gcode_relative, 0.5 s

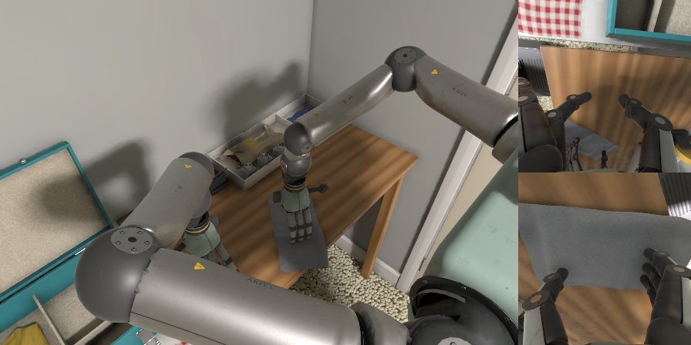R 535 -78 31, 0 -1 -100, -88 48 -1, 112, tips 0 -66 144, 23 64 147, 0 64 146, -23 64 147. L 560 218 120, 6 -1 -100, 100 1 6, 39, tips 0 30 145, 23 -102 130, 0 -27 146, -23 -103 129. Base. Camera 96 459 886, 53 -49 -69, -70 -71 -3

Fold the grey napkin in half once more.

T1 G91 G1 X-3.5 Y0.5 Z-4.8 A-0.1 B0.0 C-6.7 S112.3
T2 G91 G1 X0.0 Y0.0 Z0.0 A0.0 B0.0 C0.0 S39.4
